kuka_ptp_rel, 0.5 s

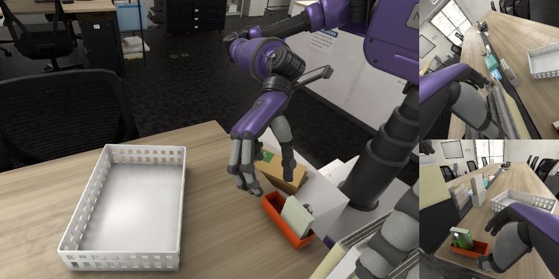R joints 64 38 -64 118 35 -65 95, 770 -37 90, 7 61 -79, 99 -12 0, 85, tips 26 26 217, 41 137 219, 11 137 219, -17 71 115, -37 68 104. L joints 96 32 -57 92 57 -99 48, 891 243 373, 0 0 -100, -100 0 0, 168, tips 26 19 216, 37 -182 218, 7 -183 219, -22 -184 213, -49 -181 180. Torso joints 312. Camera 1182 228 589, -46 -62 -63, -83 55 6

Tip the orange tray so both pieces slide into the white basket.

R: PTP_REL {A1 -2.65, A2 -2.11, A3 -2.06, A4 -2.92, A5 -4.44, A6 3.06, A7 0.79}
R: GRIP(67.8)
R: SET_thumb({thumb_x 0.2, thumb_y 3.4, thumb_z 0.1})
R: SET_index({index_x 0.0, index_y -6.1, index_z 0.0})
R: SET_middle({middle_x 0.0, middle_y -6.2, middle_z 0.0})
L: PTP_REL {A1 -0.04, A2 0.02, A3 -0.01, A4 0.06, A5 -0.01, A6 0.00, A7 0.03}
